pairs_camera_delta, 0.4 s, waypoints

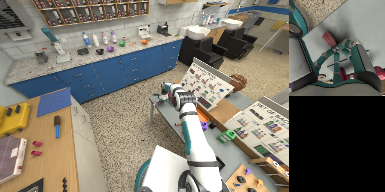R 198 67 1083, 0 64 76, 84 -41 35, 93, tips 0 -119 127, 17 -3 143, 14 18 147, -14 18 146, -17 -3 143. Base. Head 25 50. Camera 903, 0 -64 -77

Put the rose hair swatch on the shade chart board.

position x=+0 y=-29 z=-38 rotation rx=-0.1 ry=-4.5 rz=-5.5 grip=+1 thumb thumb_x=+0 thumb_y=+0 thumb_z=+0 index index_x=-14 index_y=+1 index_z=-8 middle middle_x=-1 middle_y=+1 middle_z=+1 ring ring_x=+0 ring_y=+0 ring_z=+0 little little_x=+13 little_y=+0 little_z=-7 | base forward=+0 left=+0 turn_left=+0.0
